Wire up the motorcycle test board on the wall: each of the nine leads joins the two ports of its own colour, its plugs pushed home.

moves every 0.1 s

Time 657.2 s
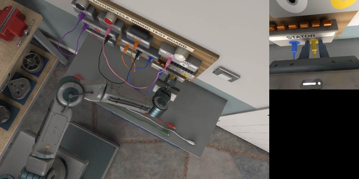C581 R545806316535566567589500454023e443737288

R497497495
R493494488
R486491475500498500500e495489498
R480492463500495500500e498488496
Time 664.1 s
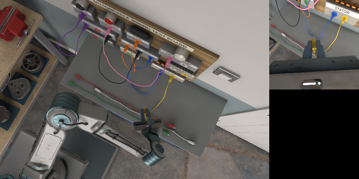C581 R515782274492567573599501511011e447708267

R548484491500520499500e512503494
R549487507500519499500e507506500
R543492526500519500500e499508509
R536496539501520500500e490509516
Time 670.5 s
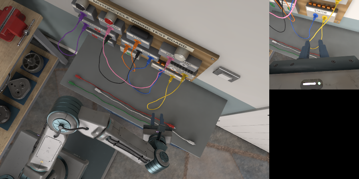C581 R522776270503567574600499496023e448706264

R447521515499481501500e484498509
R449522524499481501500e482501512
R451523528500482500500e481502514
R452523528500482500500e481503514
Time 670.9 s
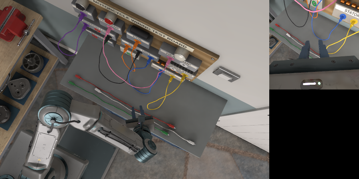C581 R501785279484567572598499522023e440705269

R453522528500482500500e480504514
R453522528500482501500e480506514
R453522527500483501500e479506514
R453521527500483500500e478507514
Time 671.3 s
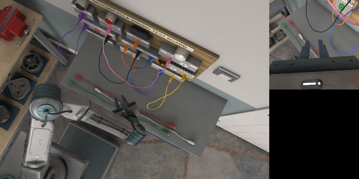C581 R481795290466567566589500546023e432707275

R454521527500483500500e477507514
R454522528500482500500e477509514
R454522527500482500500e477510513
R454521527500483500500e476510513
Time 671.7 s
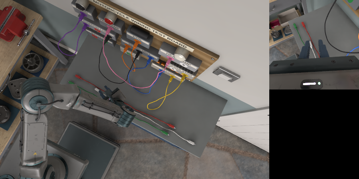C581 R461804302451567556575500567023e422711280

R454521527500483500500e476511512
R454521527500483500500e476512512
R454521527500483500500e476513511
R455521526500485500500e476514511
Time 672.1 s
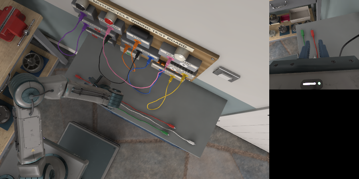C581 R442813313438567542556500583023e411716285

R458522525500488500500e477515510
R463522524500491500500e479515509
R473518518
R485513511
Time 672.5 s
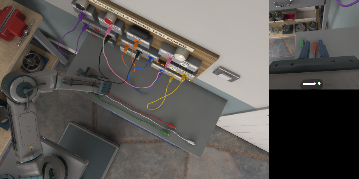C581 R428821321434567535547500588023e403722289

R495507505500500500500
hold
hold
hold
hold
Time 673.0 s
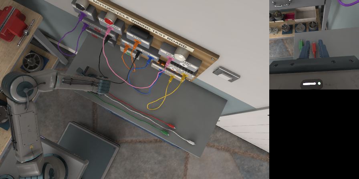C581 R427822322434567535547500588023e402723289

hold
R500505499
R500510498
R500516498
R500518498
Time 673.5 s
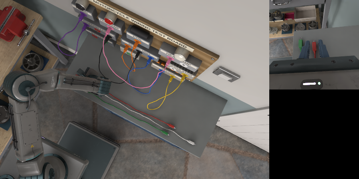C581 R427825322434567535547500588023e403725291

R501516499e502514507
R501512499
R500506500
hold
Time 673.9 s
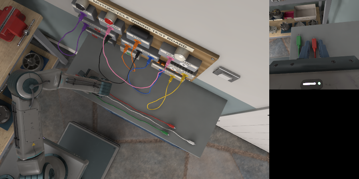C581 R427831321434567535547500588023e404730293

R500500500
R500500500500500500477
hold
hold
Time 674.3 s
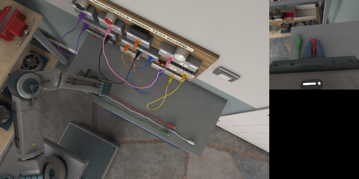C581 R427831321434567535547500588011e404730293

hold
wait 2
R500492500
R500483500500502500500
R500474500500507500500
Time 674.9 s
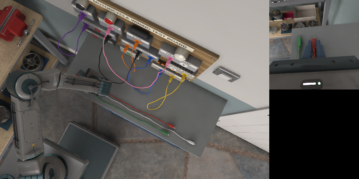C581 R427828321435567535548500588011e403727291

R500468500500513500500e488470483
R501467500500518500500e485468480
R500469500500519500500e484468478
R498475498500520500500e483471478
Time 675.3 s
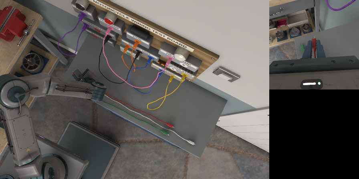C581 R427817321443567547564500577011e398714283

R497482496500520500500e483475479
R498498498500520500500e485489489
R501513504501519500500
R506516514500519500500
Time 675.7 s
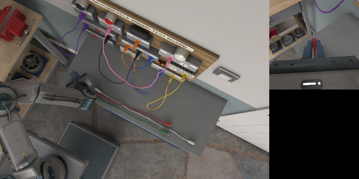C581 R427813321461567563585500553011e391708278

R511510522500520500500
R514503525500520500500
R515501526501520500500
R516500527501520500500
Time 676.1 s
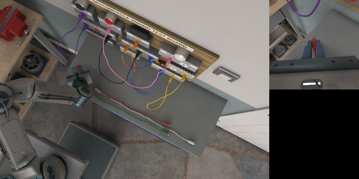C581 R432816331480567572596500527011e387710279

R515500526500520500500
R515500525500520499500
R515500525500520499500
R515499526500520500500
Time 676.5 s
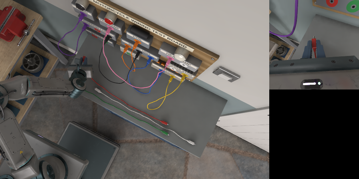C581 R437816341499567574600500502011e382711278

R515498526501520500500
R515498525501519499500
R514496524500519499500
R512487521500519500500
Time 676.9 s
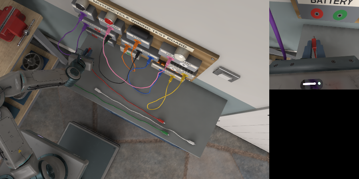C581 R444816353522567571595500470011e378714279

R510478517500517500500
R507477511500511500500
R504481506500505500500
R503489502
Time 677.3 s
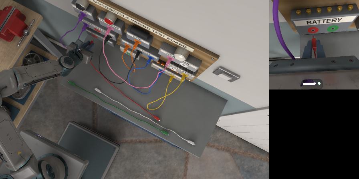C581 R447808358534567566589500455011e379709275

hold
hold
hold
R500500500
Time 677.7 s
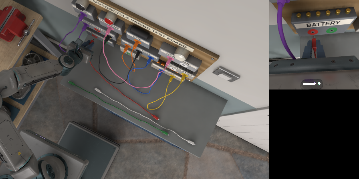C581 R447806359534567566589500454011e379708275

R501500503
R503500508
R504500510
R504500510
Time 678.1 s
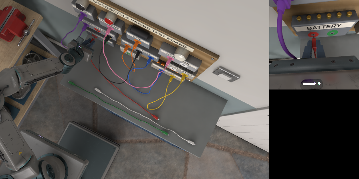C581 R448806361534567566589500454011e381709276

R504500509
R505500509501500499500
R506500511
R506500512
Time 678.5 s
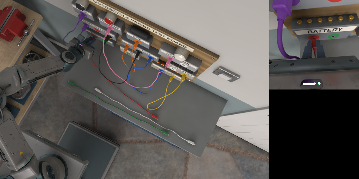C581 R449806363534567566589499454011e382710277

R508500514502500500500
R509500515503500500500
R510500517e502510508
Re500510507
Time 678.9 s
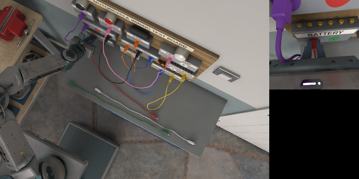C581 R450806365534567566589500454012e385710278

R507501513503501499500e499509506
hold
hold
hold
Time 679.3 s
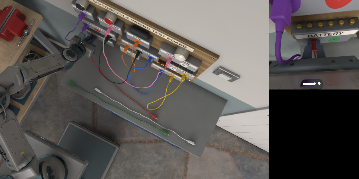C581 R450806366535566566589500454011e385710278

hold
hold
R504501505501500500500
R501501500499500500500
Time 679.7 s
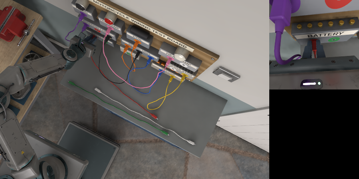C581 R450806366534567566589500454011e385710278

R500501499499500500500
R500501499
R500502500
hold
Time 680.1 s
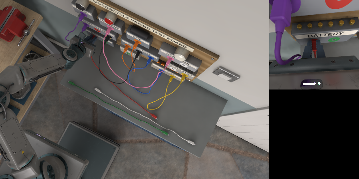C581 R450806366534567566589500454011e385709278

R499502500499500500512
hold
hold
R500499499
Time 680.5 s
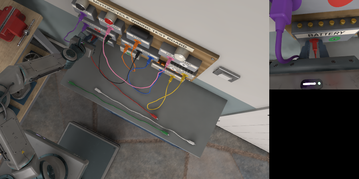C581 R450806366534567566589500454023e385710278

R500498498
R497496493
R493493486
R486492473500502500500
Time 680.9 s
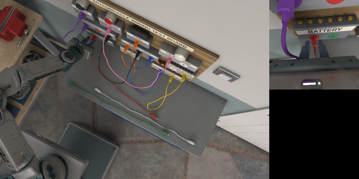C581 R448804361534567565589500454023e383708275

R480492461500505500500
R475495453501510500500e444501474
R474497450501516500500e435509470
R473498449500519500500e438511466
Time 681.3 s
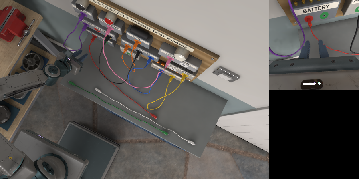C581 R438803342544567559580500440023e363707265

R475498448500520500500e449507462
R483500446500521499500e461503463
R493502446500521499500
R510504450500521499500
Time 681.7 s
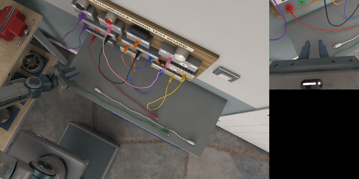C581 R432803320560567544560500420023e346708250

R528507455500521500500
R542509463500521500500
R548509471500520500500
R551509474500520500500
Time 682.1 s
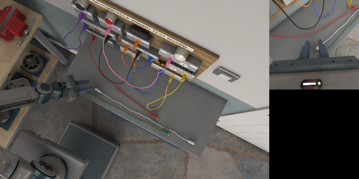C581 R450807305570567525533500406023e350710255

R551509475500520500500
R550509475500520500500
R550508475500520500500
R550508475500520500500
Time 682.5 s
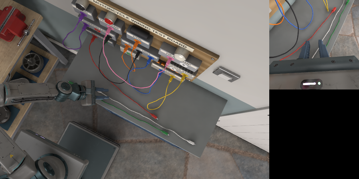C581 R472810295574567504505500400023e364711270

R550508475500520500500
R550509475500520500500
R550509475499519500500e562499519
R550509475499519500500
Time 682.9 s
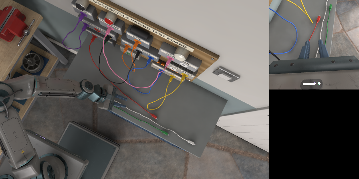C581 R490814286573567484479500402023e387712280

R551508475500520500500
R550509475500520500500e566504505
R549509476500519500500e566506501
R549510477500515500500e562508497
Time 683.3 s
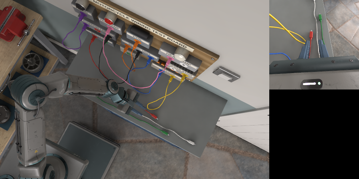C581 R514818275564567462450500414023e415713283

R545511480500511500500e554511496
R534511488500506500500e536513498
R521509496
R508506500
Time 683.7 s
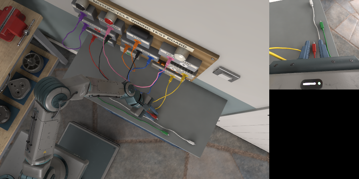C581 R527822271561567457443499418023e432718283

hold
R500500500
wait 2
R496503503
R491507507
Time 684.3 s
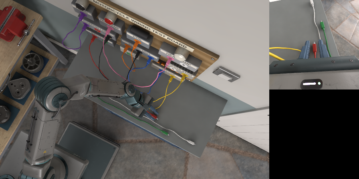C581 R527823271561567458443500418023e432719283

R486516511
R486522512
R497520504e507512505
R509514494
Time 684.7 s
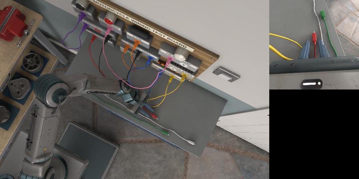C581 R522830275561567458444499417023e431724286

R514507489501501500500
R511504491
hold
hold
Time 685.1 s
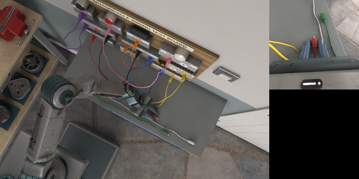C581 R527833272561567458443500418023e435726286

hold
R500500500500500500477
R500500500
hold
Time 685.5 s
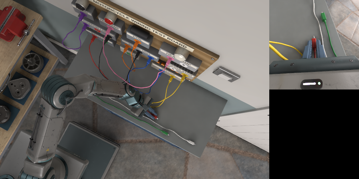C581 R527832272561567458443500418011e435726286

hold
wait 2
R499493501
R495484502500499500500
R484475507500496500500
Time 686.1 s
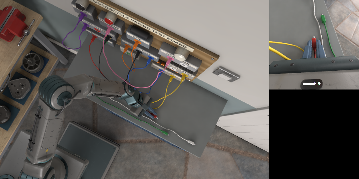C581 R525828272561567458444500417011e434723284

R473469512500492500500
R463469517500487500500e454471493
R459472519500484499500
R456475521500482499500
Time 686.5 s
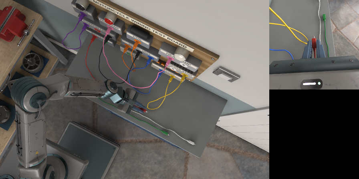C581 R509816280569567472461501408011e417711281

R456476521499481500500
R456477521499481500500e449479482
R456477521500481500500e449481479
R456477521500481500500e452482474
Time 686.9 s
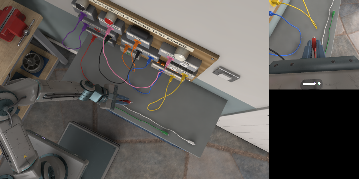C581 R493807287574567489485500401011e395702273

R456477521500480500500e458481469
R456477521500481500500e464480465
R456477521500481500500e471479462
R456477521500481500500e479478459
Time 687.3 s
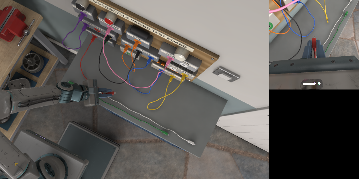C581 R471796297573567513517500402011e380693258

R456477521500480500500
R455477521500481500500
R455478522500481500500
R457478523500481500500e512480459
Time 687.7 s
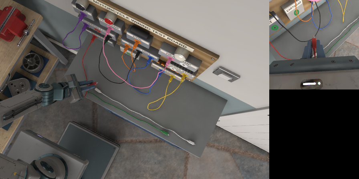C581 R452786305567567533544500410011e379683239

R459478526500480500500e515484465
R467479535500480500500e514490480
R479482543500481500500e508497496
R496488549500481500500e497505515
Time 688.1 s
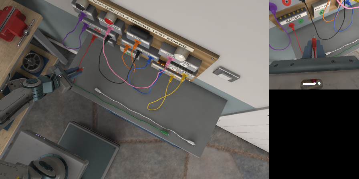C581 R440779318557566548565500424011e384678230

R509493550501481500500e498509526
R516497542500483500500e515505526
R517500533500487500500e533500519
R516499529500488501500e542498514
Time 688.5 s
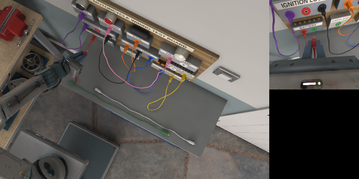C581 R446777337543566561582499443011e389681240

R517499533501489501500e541502516
R520499539501490501500
R520500537500492500500
R515500527
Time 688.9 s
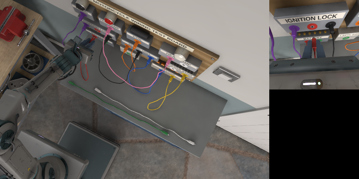C581 R453777351535566566588500453011e404683249

R507500515
R502500506
hold
hold
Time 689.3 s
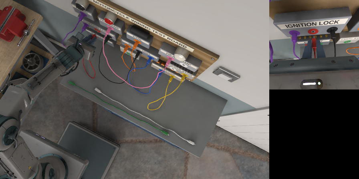C581 R454777355535566566589500454011e405685252

hold
R500500500
hold
hold
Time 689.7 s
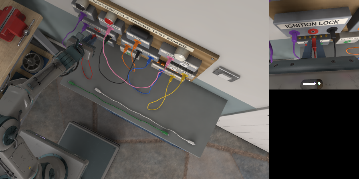C581 R454777355535566566589500454011e405685252

hold
hold
hold
hold
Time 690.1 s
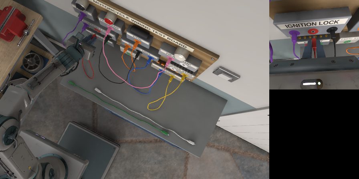C581 R454777355535566566589500454011e405685252

hold
hold
hold
R502499504
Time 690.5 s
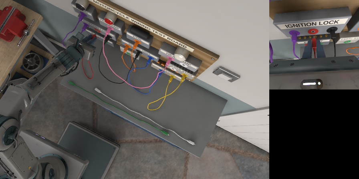C581 R454777355535566566589500454011e405685252

R504498509
R504499510
R504499509
R505500508501500500500
